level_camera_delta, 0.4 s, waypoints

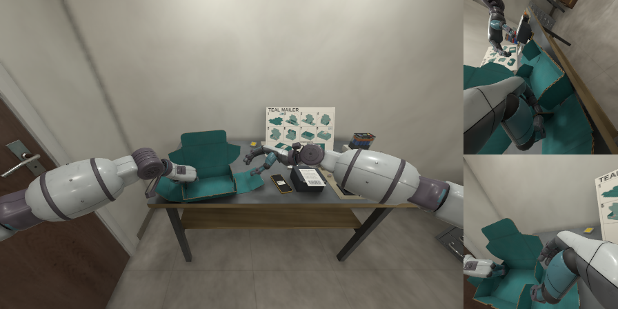R 85 432 541, -80 57 -17, -24 -6 97, 60, tips 21 18 153, 30 98 155, 6 98 154. L -218 523 535, -23 84 50, -95 -9 -29, 0, tips 22 -46 132, 28 -65 135, 9 -56 79. Base. Head 0 34. Camera 559, 0 56 83, 100 0 0

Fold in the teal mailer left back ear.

R492496493493507504499t500500500i500500500m500500500 L496508500499499501500t506483492i504518488m500500500 B500500500 E499500
